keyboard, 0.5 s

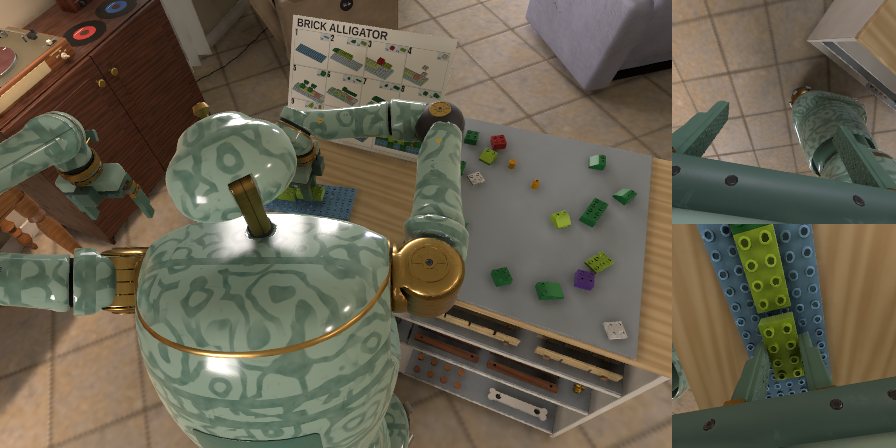R -151 818 668, -1 100 1, 24 0 97, 30. L -510 661 516, 0 100 0, 100 0 -5, 110. Base. Camera 857, -9 82 56, 99 11 0

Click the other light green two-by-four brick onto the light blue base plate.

R> a6 f11 w1 x30
